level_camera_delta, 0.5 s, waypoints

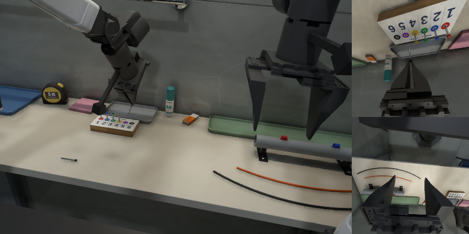R 170 182 313, -2 100 -1, -98 -2 17, 75. L -103 316 643, 19 77 60, -95 -2 32, 4. Camera 382, 3 49 87, 100 -7 0

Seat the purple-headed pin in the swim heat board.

R500501500499500500500 L497518506509493496496
